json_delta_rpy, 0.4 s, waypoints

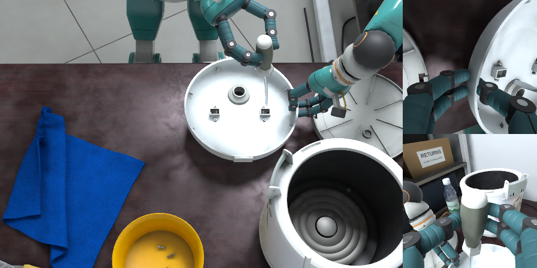R 471 173 293, 73 64 -24, 64 -76 -10, 23, tips 0 -17 143, 12 24 146, -12 23 147. L 466 276 66, 1 -42 -91, 0 -91 42, 1, tips 0 9 145, 12 -8 147, -12 -9 146. Camera 988 32 1028, -43 3 -90, 2 100 2

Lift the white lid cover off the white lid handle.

{"right": {"position": {"x": 46.4, "y": -83.1, "z": -10.3}, "rotation": {"roll": 10.6, "pitch": 16.2, "yaw": -16.2}, "grip": 0.07, "thumb": {"thumb_x": 0.0, "thumb_y": 29.1, "thumb_z": -15.7}, "index": {"index_x": 0.0, "index_y": -24.0, "index_z": -8.8}, "middle": {"middle_x": 0.0, "middle_y": -30.1, "middle_z": -12.4}}, "left": {"position": {"x": 0.0, "y": -0.2, "z": 0.4}, "rotation": {"roll": -0.3, "pitch": 0.0, "yaw": -0.1}, "grip": 0.00, "thumb": {"thumb_x": 0.0, "thumb_y": -10.1, "thumb_z": -4.8}, "index": {"index_x": 0.0, "index_y": 8.6, "index_z": -4.2}, "middle": {"middle_x": 0.0, "middle_y": 9.0, "middle_z": -3.9}}}
